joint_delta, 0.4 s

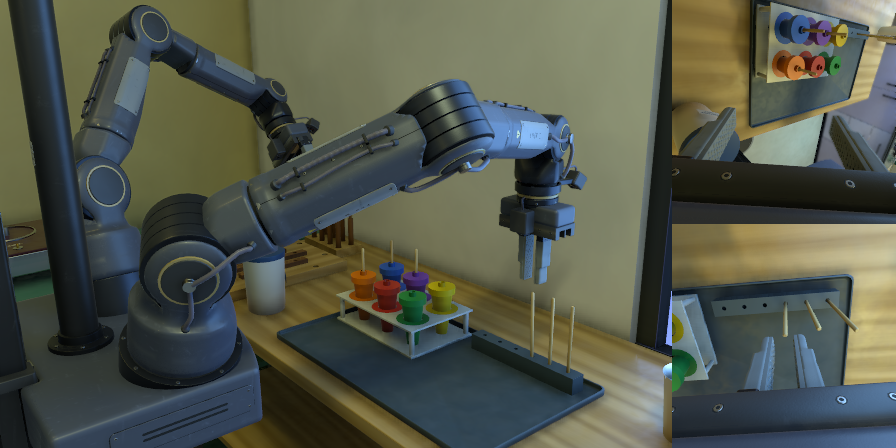R joints 23 57 42 60 -55 80 17, 615 -278 981, -1 0 -100, 0 -100 0, 18. L joints 17 33 2 80 19 73 -22, 519 231 1059, 1 -65 -76, 0 -76 65, 91. Torso joints 573. Base. Camera -244 -947 1380, 55 78 -28, 81 -58 -4

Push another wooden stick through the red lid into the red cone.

R506514490512494474505500 B500500500
